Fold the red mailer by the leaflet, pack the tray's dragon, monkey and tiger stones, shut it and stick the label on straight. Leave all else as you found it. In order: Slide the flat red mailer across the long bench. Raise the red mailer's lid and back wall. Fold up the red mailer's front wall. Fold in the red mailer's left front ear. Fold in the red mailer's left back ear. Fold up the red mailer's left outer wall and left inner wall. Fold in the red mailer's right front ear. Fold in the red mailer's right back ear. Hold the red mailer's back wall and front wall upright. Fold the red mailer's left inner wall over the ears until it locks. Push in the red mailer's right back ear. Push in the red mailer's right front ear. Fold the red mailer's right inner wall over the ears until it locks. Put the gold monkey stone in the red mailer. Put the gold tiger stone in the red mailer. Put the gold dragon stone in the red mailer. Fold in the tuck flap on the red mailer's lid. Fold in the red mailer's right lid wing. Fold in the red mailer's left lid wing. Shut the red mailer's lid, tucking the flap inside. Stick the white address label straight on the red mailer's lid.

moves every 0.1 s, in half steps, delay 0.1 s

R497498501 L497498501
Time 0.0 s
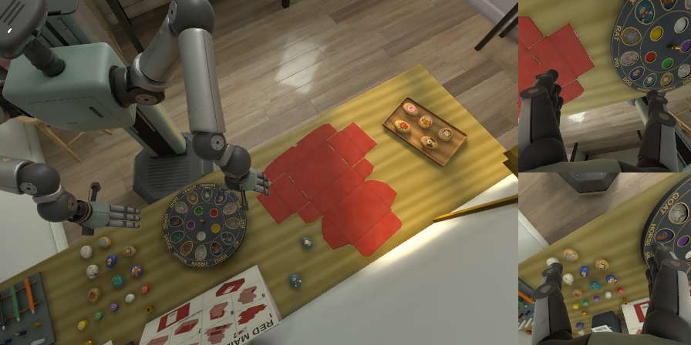C570 R372705281500600500599500510126t500425645i523574647m500574647r477574647e302618306 L481697305500600499401500490126t500576645i523426647m500426647r477426647e458603378

R496496503 L499494502
R496488503e503490499 L498486503e500490496
R499476502e503478499 L498476503e502478497
R499464502e505468498 L496466503e503468495
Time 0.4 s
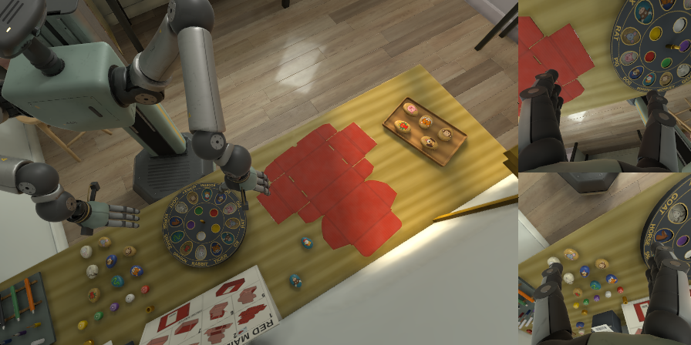C570 R372704281500600500599500510126t500425645i523574647m500574647r477574647e302617306 L481695305500600500401500490126t500576645i523426647m500426647r477426647e458602378

R496458503e504462500 L496458503e501462494
R496450503e503456502 L497448501e496456495
R497448501e503456502 L499446502e496456495
R499452502e504458500 L499450502e498458495
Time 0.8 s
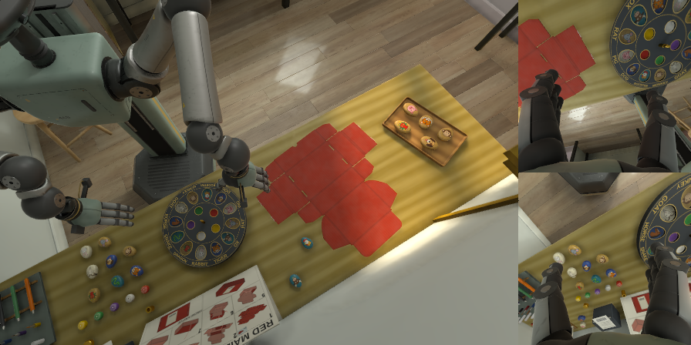C570 R372692281500600500599500510126t500425645i523574647m500574647r477574647e302606306 L481684305500600499401500490126t500576645i523426647m500426647r477426647e457591378

R499454502e504458500 L499452502e500458496
R499456502e504460500 L497456501e500458496
R497456501e503460499 L496456503e500460496
R496460503e503462499 L496458503e501462494
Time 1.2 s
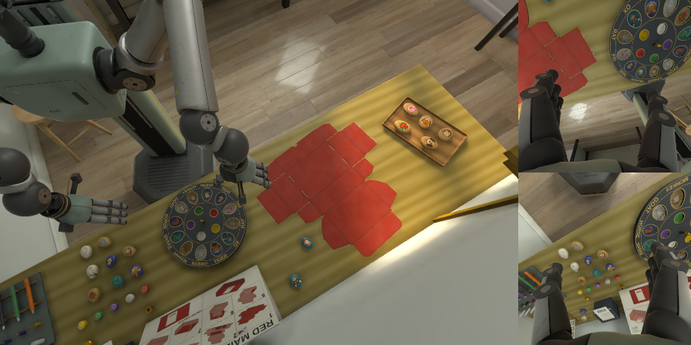C570 R372684281500600500599500510126t500425645i523574647m500574647r477574647e302599307 L481676305500600499401500490126t500576645i523426647m500426647r477426647e457584378

R496458503e503460499 L497456501e500460496
R498458503e504460500 L498458503e501460494
R499456502e504460500 L498456503e500460496
R499458502e504462500 L497458501e501460494
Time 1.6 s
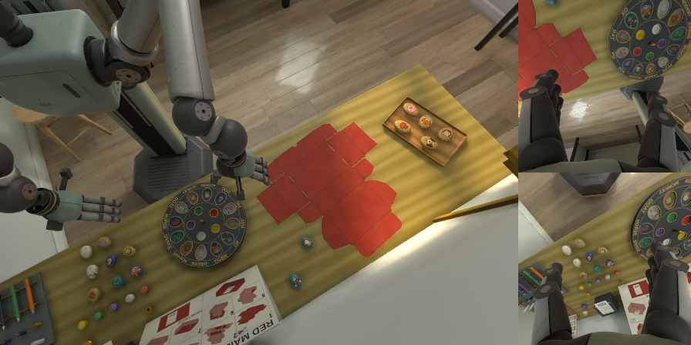C570 R372675281500600500599500510126t500425645i523574647m500574647r477574647e302590307 L481667305500600500401500490126t500576645i523426647m500426647r477426647e457575378

R496462503e504464497 L497460501e501462494
R496458503e503460499 L497456501e501460494
R496458503e504460500 L496456503e500460496
R497456501e504460500 L498456503e500460496
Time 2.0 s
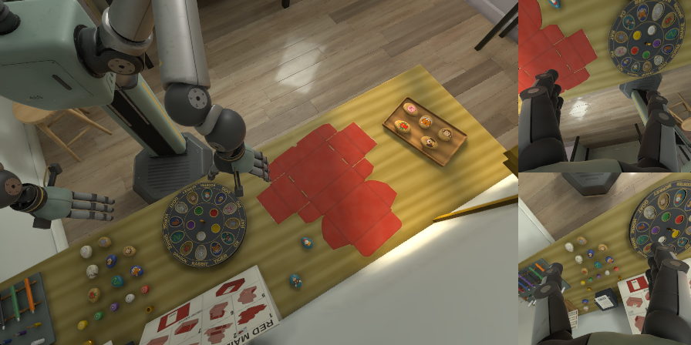C570 R372666281500600500599500510126t500425645i523574647m500574647r477574647e302581306 L481658305500600499401500490126t500576645i523426647m500426647r477426647e457566378

R498458503e504462500 L498458503e501462494
R498460503e504464500 L496460503e501462494
R497466501e504466497 L496466503e504464493
R497476501e503472495 L499474502e507470492
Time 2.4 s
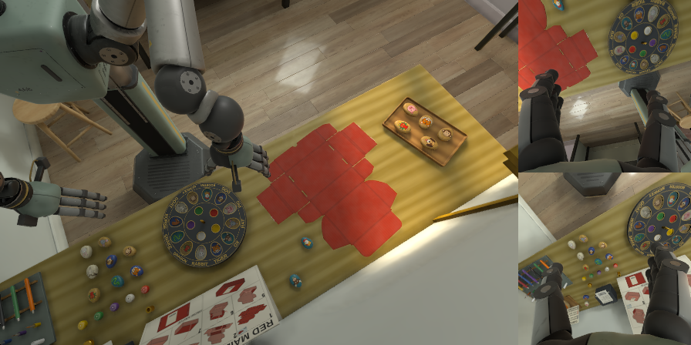C570 R372657281500600500599500510126t500425645i523574647m500574647r477574647e302572307 L481649305500600499401500490126t500576645i523426647m500426647r477426647e457557378

R496486503e504484497 L499486502e506484494
hold
hold
hold
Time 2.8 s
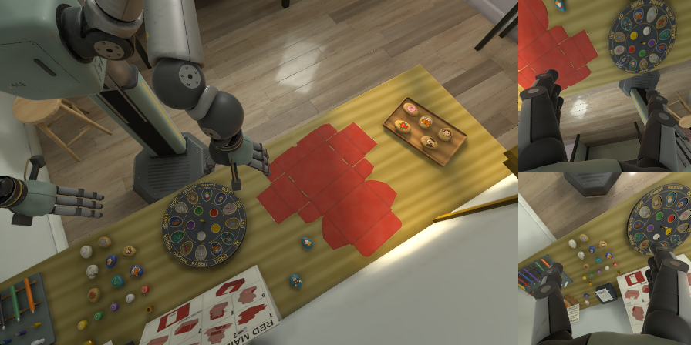C570 R372655281500600500599500510126t500425645i523574647m500574647r477574647e302568306 L481647305500600499401500490126t500576645i523426647m500426647r477426647e458553378

L496494503
hold
B500501500
B499505502
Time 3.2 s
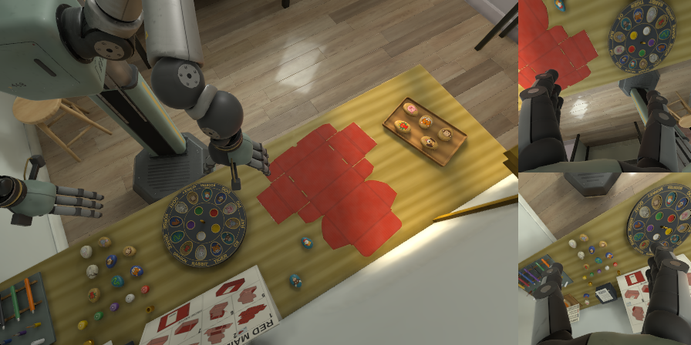C570 R372655281500600500599500510126t500425645i523574647m500574647r477574647e302568306 L481647305500600499401500490126t500576645i523426647m500426647r477426647e458553378

B498511504
B497517506
B496522508
R503498504 B495528511
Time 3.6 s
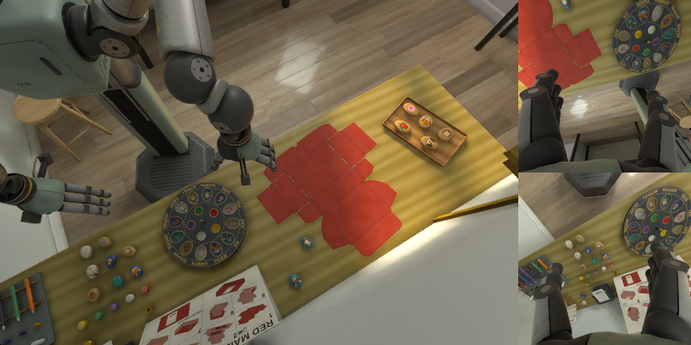C570 R378655283500600500599500511126t500425645i523574647m500574647r477574647e308568307 L487647308501600500401500488126t500576645i523426647m500426647r477426647e462553380

B495533513
B494537514
B493541516
B492545517
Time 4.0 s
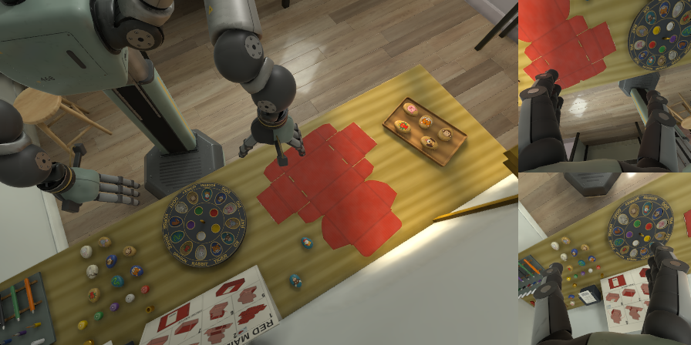C570 R398655289500600500599500516126t500425645i523574647m500574647r477574647e325568309 L505647319500600500401500484126t500576645i523426647m500426647r477426647e477553388

B491549519
B491552520
B490556521
B490558522
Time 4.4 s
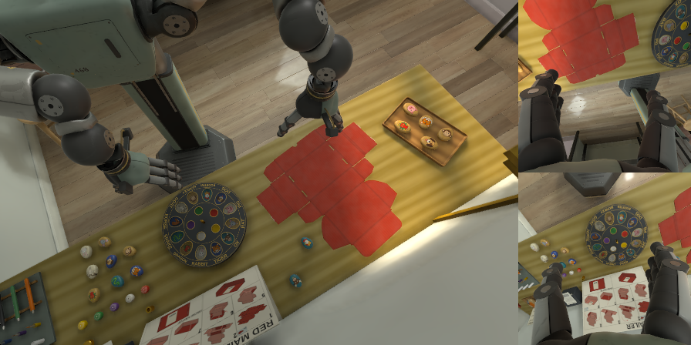C570 R426655299500600500598500521126t500425645i523574647m500574647r477574647e350568315 L531647335500600499402500479126t500576645i523426647m500426647r477426647e498553402

B489561523
B489561523
B488563524
B489562524
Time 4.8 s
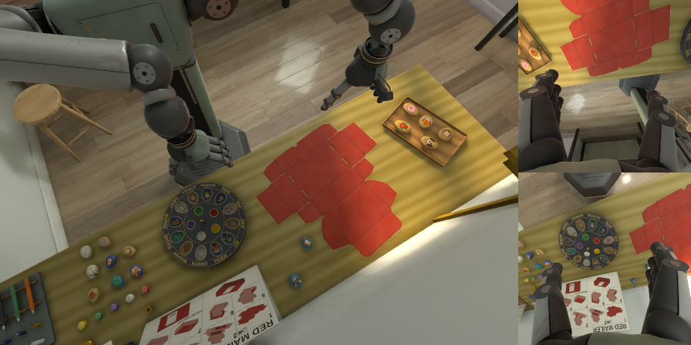C570 R459655313500600500596500528126t500425645i523574647m500574647r477574647e382568324 L561647356500600500404500472126t500576645i523426647m500426647r477426647e522553421

B489564525
B489562523
B489561523
B489560523
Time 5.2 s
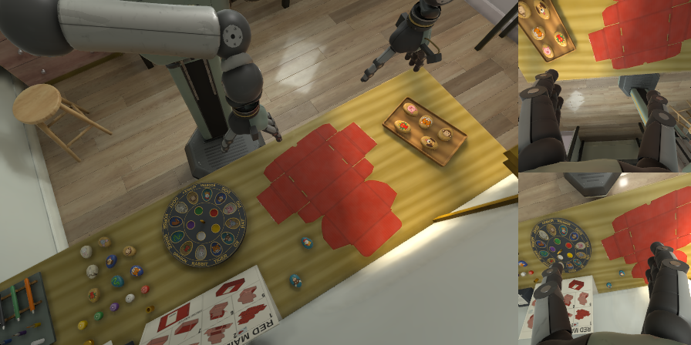C570 R491655330500600500594500535126t500425645i523574647m500574647r477574647e414568335 L590647381500600500406500465126t500576645i523426647m500426647r477426647e547552442

B489558523
B490556521
B491552520
B491550519
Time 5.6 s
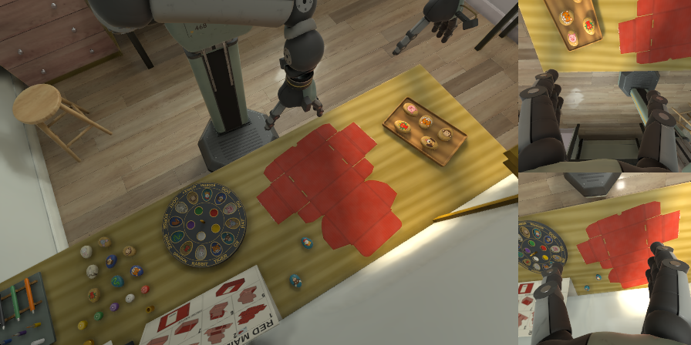C570 R523655350500600500591500542126t500425645i523574647m500574647r477574647e449568350 L618647408500600499409500458126t500576645i523426647m500426647r477426647e573552469

B492546517
B493541515
B494537515
B494532513
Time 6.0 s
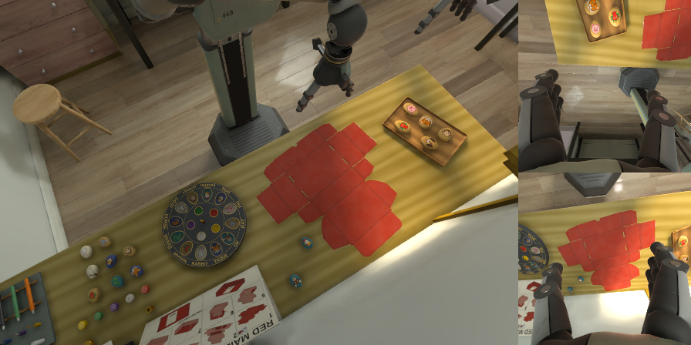C570 R543655364500600500589500546126t500425645i523574647m500574647r477574647e469568361 L635647427500600500411500453126t500576645i523426647m500426647r477426647e587552485

B495527510
B496522508
B498516506
B499511504
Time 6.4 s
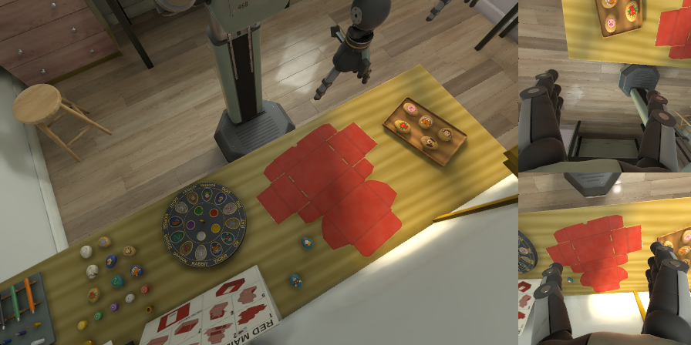C570 R553655372500600500587500548126t500425645i523574647m500574647r477574647e478568366 L644647437500600499413500451126t500576645i523426647m500426647r477426647e593552493

hold
hold
hold
hold
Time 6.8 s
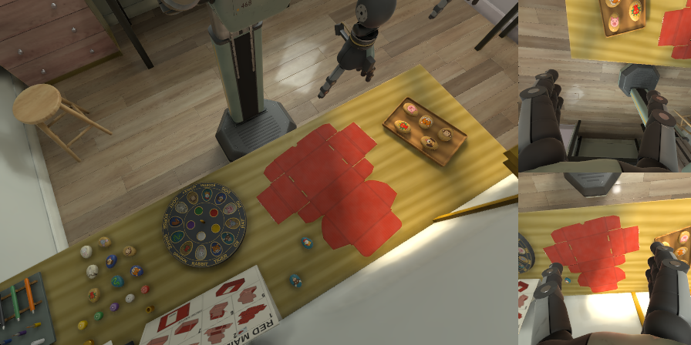C570 R555655372500600500587500549126t500425645i523574647m500574647r477574647e481568368 L645647438500600500413500451126t500576645i523426647m500426647r477426647e595552495

hold
hold
hold
hold
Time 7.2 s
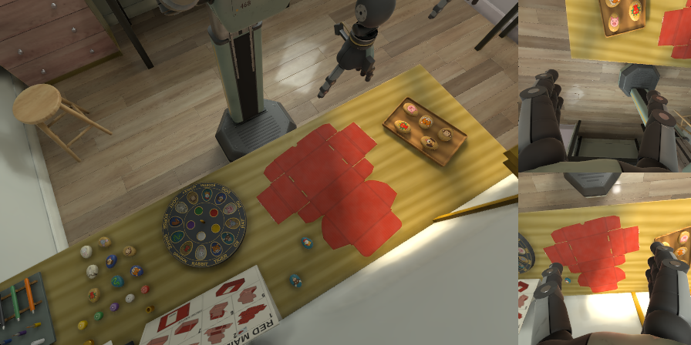C570 R555655373500600500587500549126t500425645i523574647m500574647r477574647e481568368 L645647438500600500413500451126t500576645i523426647m500426647r477426647e595552495

hold
hold
hold
hold
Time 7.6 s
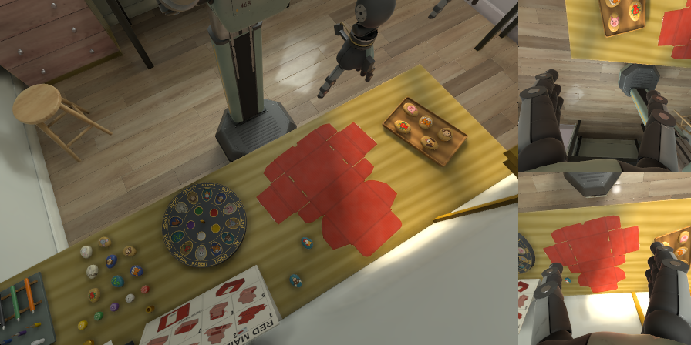C570 R555655373500600500587500549126t500425645i523574647m500574647r477574647e481568368 L645647438501600500413500451126t500576645i523426647m500426647r477426647e595552495

L499500502498496499500
L501500503497492501500
L503500506496490503500
L505500507495484502500e505506507
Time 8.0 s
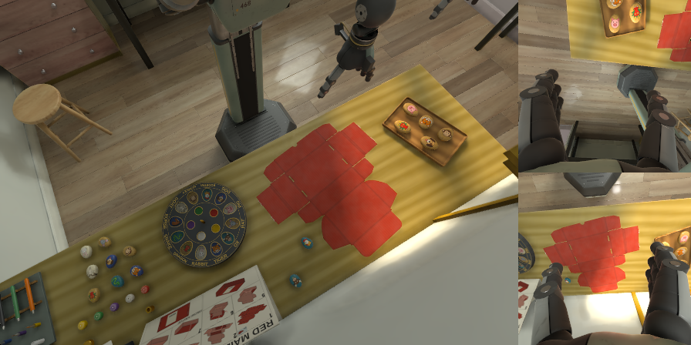C570 R555655373500600500587500549126t500425645i523574647m500574647r477574647e481568368 L646647438500600498415499448126t500576645i523426647m500426647r477426647e596553496

L508500507493480501500e506506510
L510502508492476502500e508512514
L510506510491472504500e511516517
L512508511490466506500e511518522
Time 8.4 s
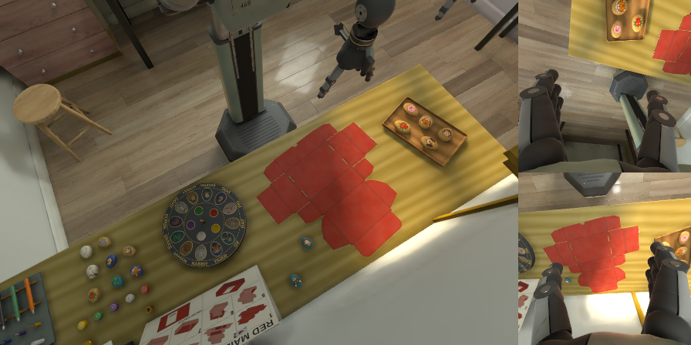C570 R555655373500600500587500549126t500425645i523574647m500574647r477574647e481568368 L648648440499600493425494435126t500576645i523426647m500426647r477426647e597555500

L515508511489462508500e512520523
L516510511486460508500e513524526
L518512512486456508500e513526530
L518514512487454511500e516530529
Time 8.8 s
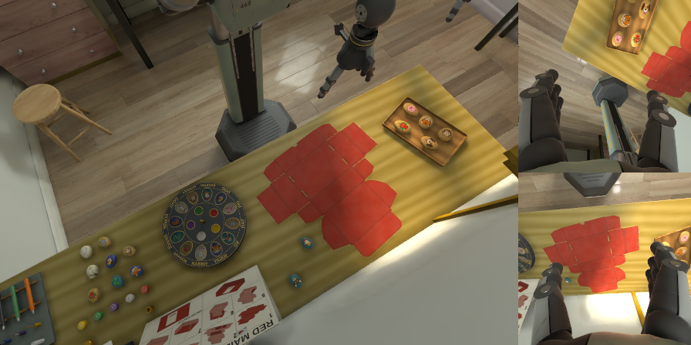C570 R555655373500600500587500549126t500425645i523574647m500574647r477574647e481568368 L653651442496598481451482415126t500576645i523426647m500426647r477426647e599560508

L516518511485450515500e517534530
L517522510486448517500e517536530
L518526508485446519500e517540530
L518530505486444522500e517546530
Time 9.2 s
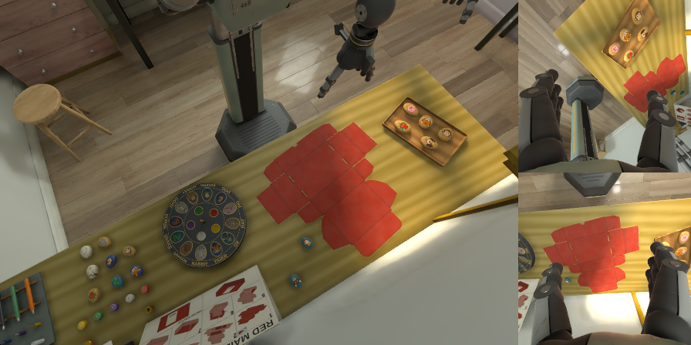C570 R555655373500600500587500549126t500425645i523574647m500574647r477574647e481568368 L657655444493595470485469406126t500576645i523426647m500426647r477426647e602566513

L516532504485442526500e517550530
L513534501484442528500e518550529
L511538497485440531500e519554527
L511542492488440534500e521558521
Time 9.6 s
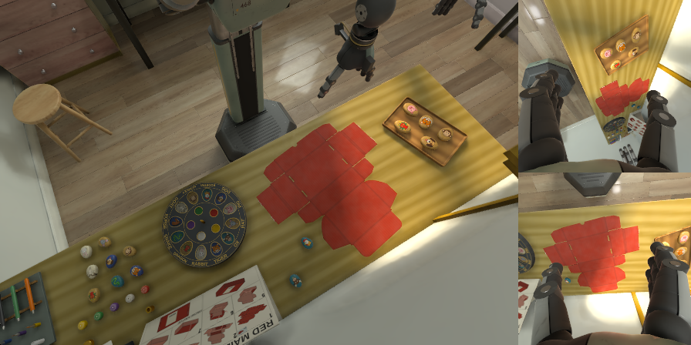C570 R555655373500600500587500549126t500425645i523574647m500574647r477574647e481568368 L662664444491588454539461417126t500576645i523426647m500426647r477426647e606579522

L508546486488442539500e521560516
L504548481487442541500e520564513
L502548476489442544500e519566511
L499548469490444547500e521566503
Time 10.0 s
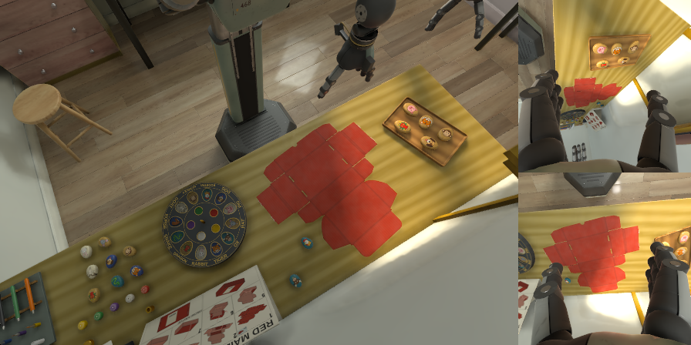C570 R555655373500600500587500549126t500425645i523574647m500574647r477574647e481568368 L663674440488581442577471443126t500576645i523426647m500426647r477426647e609589525

L496550466491446550500e522568498
L491550458491448552500e521566491
L489550450492450555500e521568487
L485548446495452554500e520564481
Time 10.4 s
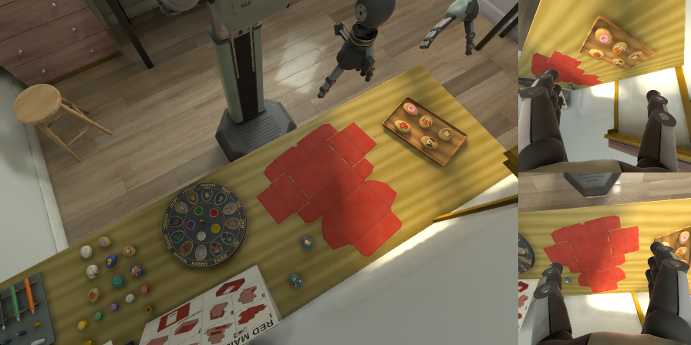C570 R555655373500600500587500549126t500425645i523574647m500574647r477574647e481568368 L663687430483569430598508484126t500576645i523426647m500426647r477426647e614606524

L479544438496454557500e518566476
L476542436497458558500
L473538430497462558500
L470536426500464557500
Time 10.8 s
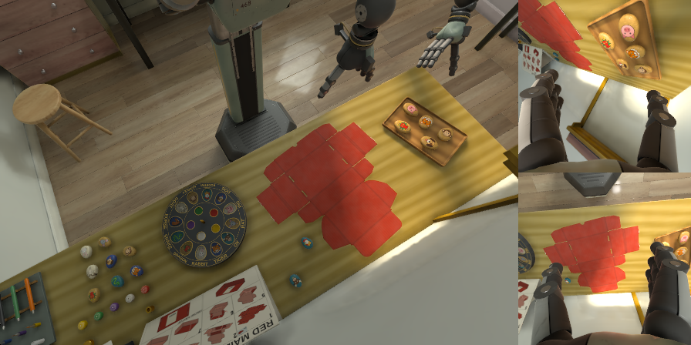C570 R555655373500600500587500549126t500425645i523574647m500574647r477574647e481568368 L658696415478559422586550514126t500576645i523426647m500426647r477426647e618619519

L468530425503468557500e514552458
L464526420505470558500e517548450
L462520420506472556500e516542447
L458518419506476556500e512538445
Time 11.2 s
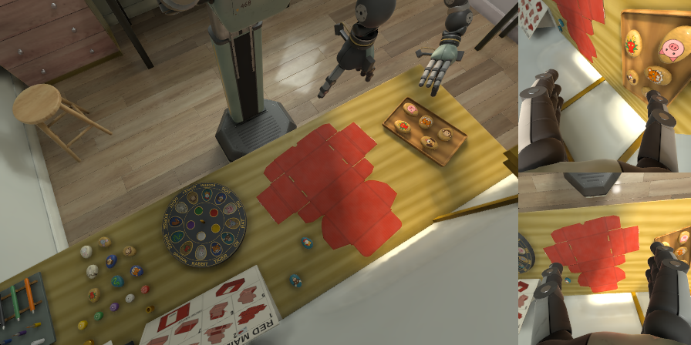C570 R555655373500600500587500549126t500425645i523574647m500574647r477574647e481568368 L651703398473550418551580532126t500576645i523426647m500426647r477426647e621629509

L460512420507478554500e512534442
L459506422508480551500e508528445
L457504426509482549500e510524441
L454500426510484547500e508520440
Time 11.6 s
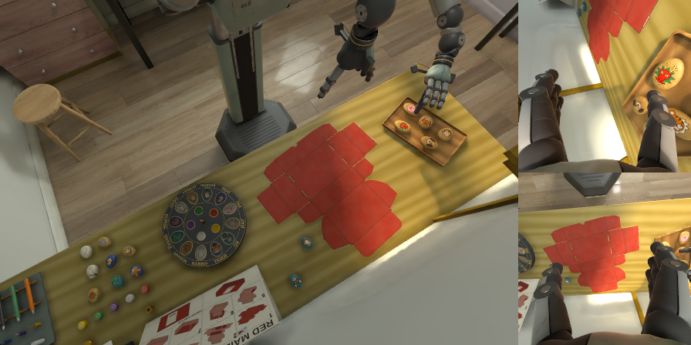C570 R555655373500600500587500549126t500425645i523574647m500574647r477574647e481568368 L642705380467543416511590542126t500576645i523426647m500426647r477426647e623635497

L457496430511486543500e504516443
L457494430512488541500e504512440
L457492433513490539500e502508444
L459490438512490536500e502506444
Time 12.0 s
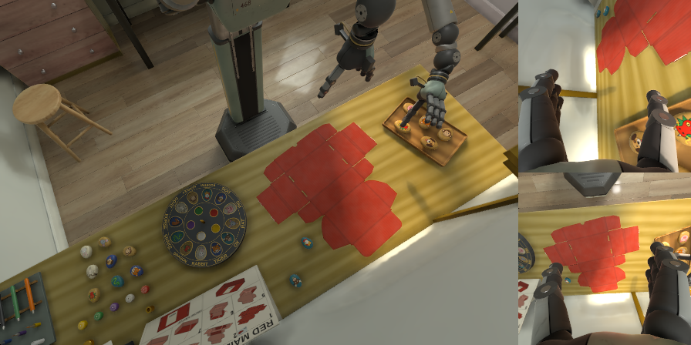C570 R555655373500600500587500549126t500425645i523574647m500574647r477574647e481568368 L633704364461539416479585549126t500576645i523426647m500426647r477426647e624637485

L462488445511492534500e499502449
L460484448512492532500e500502447
L463484452511494529500e498500451
L467484456510494526500e498498455
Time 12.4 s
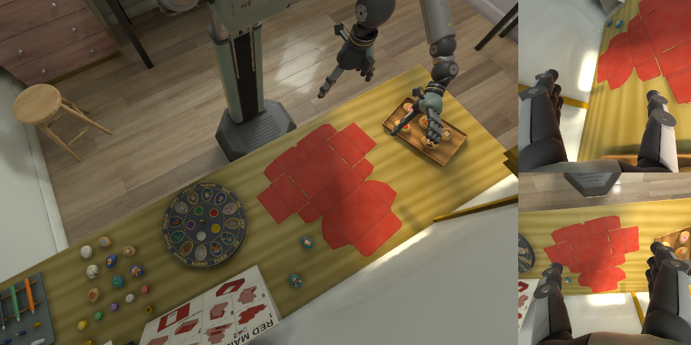C570 R555655373500600500587500549126t500425645i523574647m500574647r477574647e481568368 L626702354457536417459574554126t500576645i523426647m500426647r477426647e624637478

L470486460511494522500e497498460
L471486466510496519500e496498461
L474486469508498518500e494498465
L478486474507496516500e495496472
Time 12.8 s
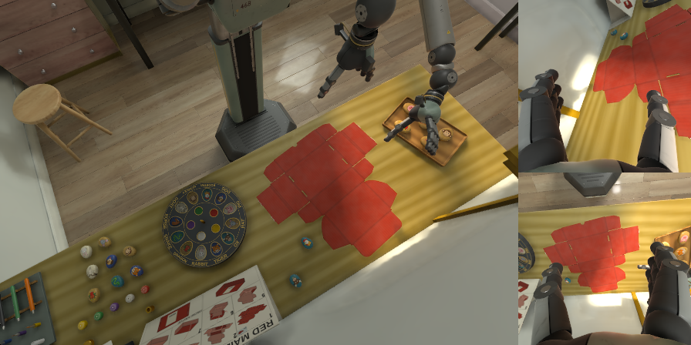C570 R555655373500600500587500549126t500425645i523574647m500574647r477574647e481568368 L620699345454535418445561557126t500576645i523426647m500426647r477426647e624636469

L479488477507496513500e496496475
L481488480506498510500e496496475
L484492487505500507500e496498479
L488490489503498506500e497500480
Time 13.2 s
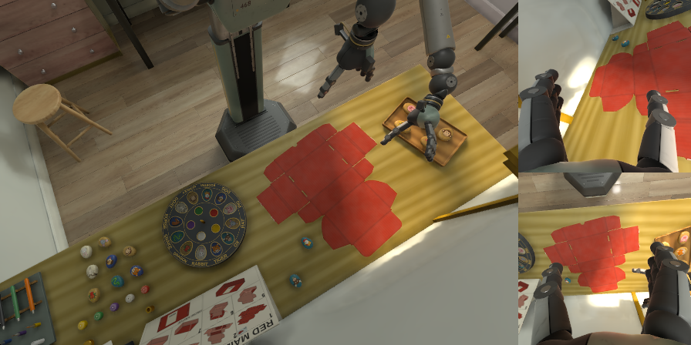C570 R555655373500600500587500549126t500425645i523574647m500574647r477574647e481568368 L617698340452534419439552559126t500576645i523426647m500426647r477426647e623635464

L490494492503498504500
L495496497
hold
L497498501500500500500
hold
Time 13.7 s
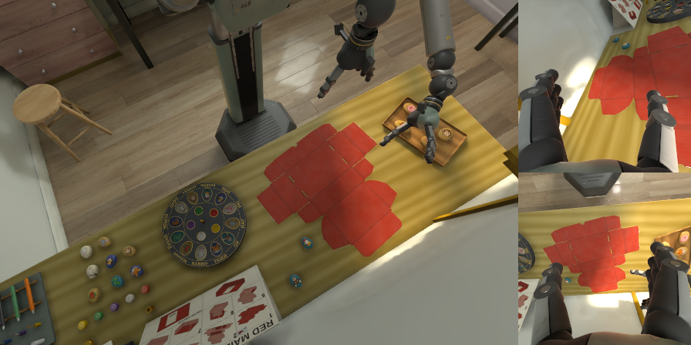C570 R555655373500600500587500549126t500425645i523574647m500574647r477574647e481568368 L615697338452534419437550559126t500576645i523426647m500426647r477426647e623634463

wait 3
L496496503
L495494504
hold
hold
R496502500 L496502500
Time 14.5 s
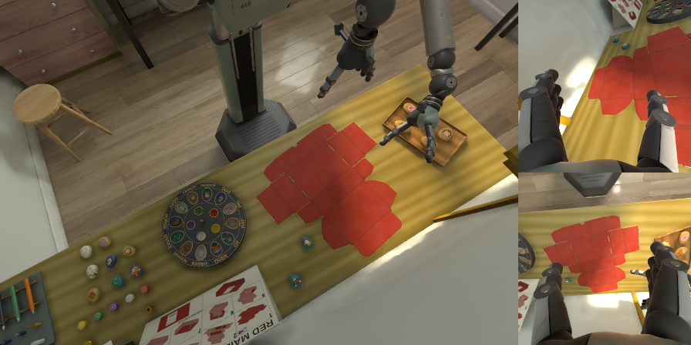C570 R555655373500600500587500549126t500425645i523574647m500574647r477574647e481568368 L615696339452534419437550559126t500576645i523426647m500426647r477426647e623634463

R492524489500498500500 L496524500
R490550476500494500500 L496550500
R488576464500492500500 L496566500499500502500
R485592457500490500500 L496568500
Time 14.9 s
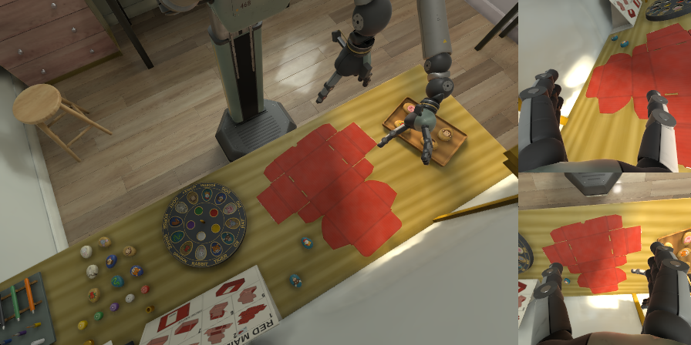C570 R554661370500600500586500551126t500425645i523574647m500574647r477574647e481571365 L615702339452534419437550559126t500576645i523426647m500426647r477426647e622637461

R484600455501488498500 L497544501500500500500
R482606454499488497500e505556471 L496518503
R482602454498490499500e508554477 L497500501
R482602454498490499500e510560478 L496498503
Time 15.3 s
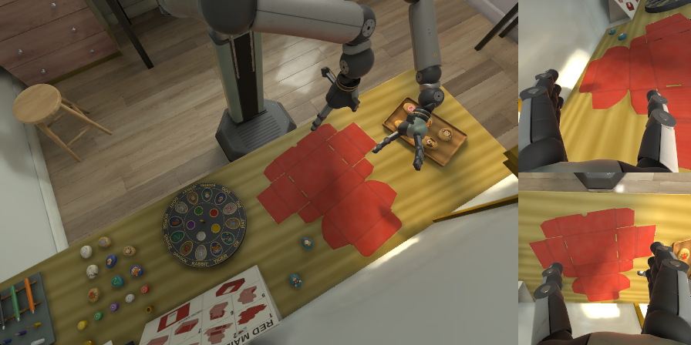C570 R551686359500600500581500558126t500425645i523574647m500574647r477574647e482585357 L615713338451534420437549559126t500576645i523426647m500426647r477426647e619644458

R483606452498488499500e512568479
R483606452501488498500e512572482
R485606453501490498500e510580483
R485604453498490499500e507592483
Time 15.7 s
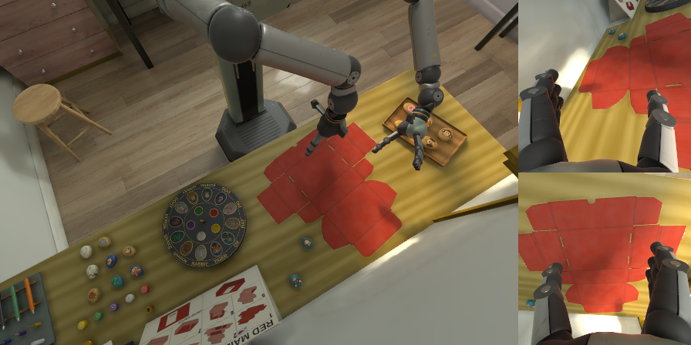C570 R548709348500600501576500565126t500425645i523574647m500574647r477574647e484600353 L615713338451534420437550559126t500576645i523426647m500426647r477426647e619644458

R484604459498488499500e502598485
R487598465499490497500e502594492
R490586474499492497500e505584498
R494564483498494499500e507562508
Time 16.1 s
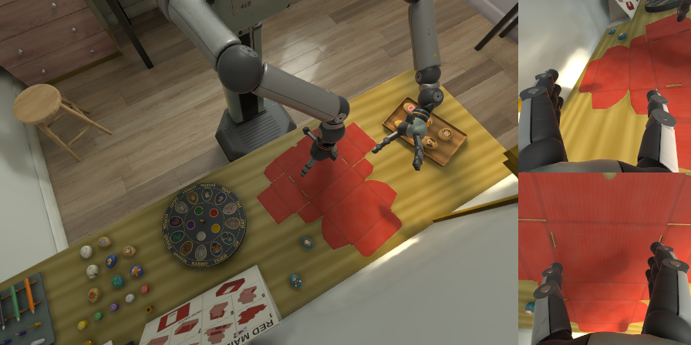C570 R546729340500600500571500570126t500425645i523574647m500574647r477574647e484616351 L615713338451534420437550559126t500576645i523426647m500426647r477426647e619645458

R495536493498496499500
R496512500
R497500501
hold
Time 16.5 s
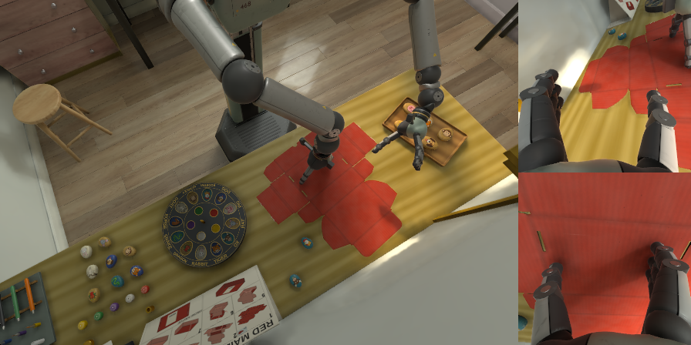C570 R545739337500600500569500572126t500425645i523574647m500574647r477574647e484624351 L615713338451534420437550559126t500576645i523426647m500426647r477426647e619644458

hold
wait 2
R496496503
hold
hold
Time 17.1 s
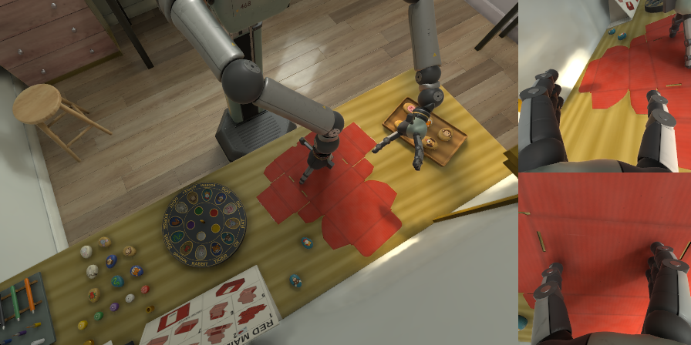C570 R545739338500600500569500572126t500425645i523574647m500574647r477574647e484624351 L615713338451534420437550559126t500576645i523426647m500426647r477426647e619644458

hold
R497500501
R496504503
R496508503
R497510501
R497510501e504520505
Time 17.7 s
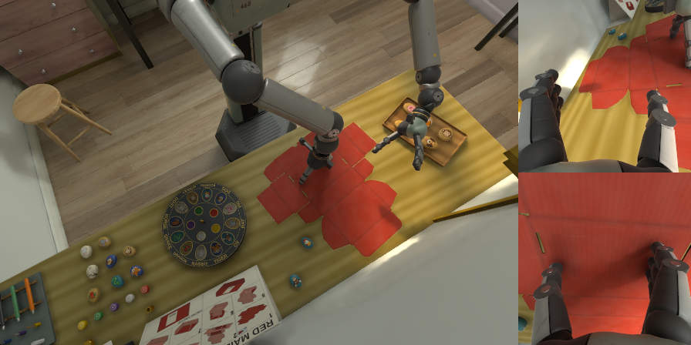C570 R545740338500600500569500572126t500425645i523574647m500574647r477574647e484625351 L615713338451534420437550559126t500576645i523426647m500426647r477426647e619644458

R497498501e505504503
hold
hold
R496498503
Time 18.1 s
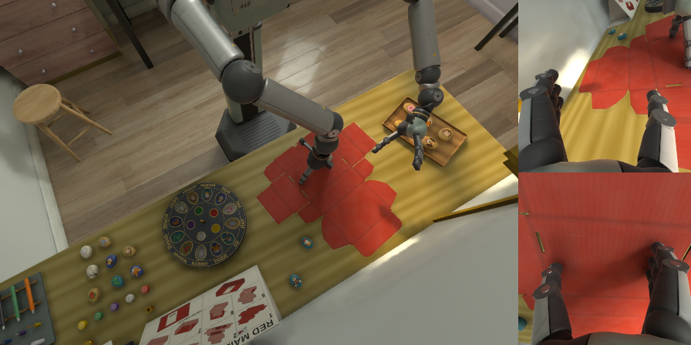C570 R545740337500600500569500572126t500424645i523574647m500574647r477574647e484625351 L615713338451534420437550559126t500576645i523426647m500426647r477426647e619645458

hold
hold
R497506501
R496514503e509522505
